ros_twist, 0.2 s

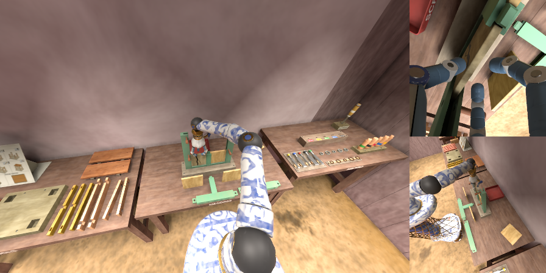R 632 67 218, 0 -1 -100, -100 0 0, 34, tips 0 -25 147, 21 12 146, -22 12 147. Base. Head -10 43. Camera 22 136 942, 72 -13 -68, -18 -98 0

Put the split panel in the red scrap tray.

twist: {linear: {x: 0.004, y: -0.001, z: -0.099}, angular: {x: 0.00, y: 0.00, z: 0.00}}
gripper: {position: 0.034}
thumb: {thumb_x: 0.000, thumb_y: 0.000, thumb_z: 0.000}
index: {index_x: 0.000, index_y: 0.000, index_z: 0.000}
middle: {middle_x: 0.000, middle_y: 0.000, middle_z: 0.000}
cmd_vel: {linear: {x: 0.000, y: 0.000}, angular: {z: 0.00}}
head: {pan: 0.00, tilt: 0.00}
